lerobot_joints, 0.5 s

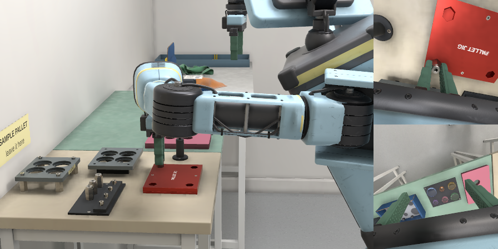R joints 25 120 28 110 126 -99 31, 375 -398 247, 0 0 -100, 0 100 0, 110. L joints 123 18 -91 91 94 -91 80, 512 41 37, 0 0 -100, -13 99 0, 16. Torso joints 385. Base. Camera 127 1398 511, 22 -94 -26, -98 -22 -2
{"right_j1.pos": 25.0, "right_j2.pos": 119.6, "right_j3.pos": 27.6, "right_j4.pos": 110.2, "right_j5.pos": 126.1, "right_j6.pos": -98.9, "right_j7.pos": 31.5, "right_grip.pos": 100, "left_j1.pos": 122.9, "left_j2.pos": 18.0, "left_j3.pos": -90.6, "left_j4.pos": 91.0, "left_j5.pos": 93.9, "left_j6.pos": -90.7, "left_j7.pos": 80.3, "left_grip.pos": 15, "t1.pos": 384.6, "forward.pos": 0.0, "left.pos": 0.0, "turn_left.pos": 0.0}

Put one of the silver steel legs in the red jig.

{"right_j1.pos": 25.1, "right_j2.pos": 119.6, "right_j3.pos": 27.6, "right_j4.pos": 110.3, "right_j5.pos": 126.1, "right_j6.pos": -98.9, "right_j7.pos": 31.5, "right_grip.pos": 100, "left_j1.pos": 122.5, "left_j2.pos": 18.0, "left_j3.pos": -90.8, "left_j4.pos": 91.1, "left_j5.pos": 93.5, "left_j6.pos": -90.4, "left_j7.pos": 80.1, "left_grip.pos": 0, "t1.pos": 384.5, "forward.pos": 0.0, "left.pos": 0.0, "turn_left.pos": 0.0}
